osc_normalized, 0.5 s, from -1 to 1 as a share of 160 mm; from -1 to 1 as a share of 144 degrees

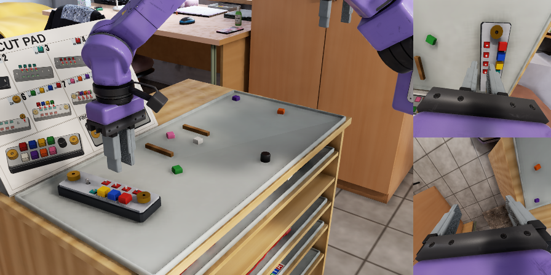R 500 -159 228, 0 0 -100, 0 100 0, 94. L 392 615 83, 0 0 -100, -24 97 0, 22. Base. Camera -256 939 469, 70 -57 -43, -63 -77 -1

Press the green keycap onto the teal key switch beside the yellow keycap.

[0.000, 0.000, 0.000, 0.000, 0.000, 0.000, -1.00, 0.057, -0.602, -0.101, 0.000, 0.000, -0.123, 0.29, 0.000, 0.000, 0.000]
